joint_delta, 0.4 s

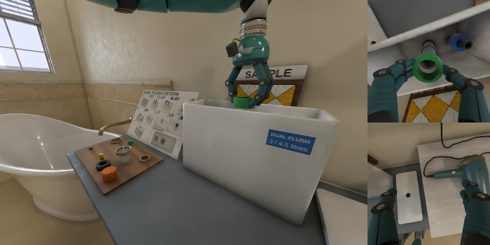R joints 118 89 -91 132 -100 71 -17, 457 -246 1115, 58 -1 -81, -2 -100 0, 126, tips 0 -75 146, 12 74 147, -12 74 147. L joints 105 57 -85 81 105 -87 -60, 541 200 1039, 2 -1 -100, 25 97 -1, 49, tips 0 33 145, 12 -33 146, -12 -33 146. Torso joints 479. Base. Head 46 17. Camera 173 67 1078, 67 68 -30, 72 -70 0

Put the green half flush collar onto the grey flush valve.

R500500500500500501500500t500500500i500500500 L483500499510491515505485t500476493i500521495m500521495 B500500500 E499500
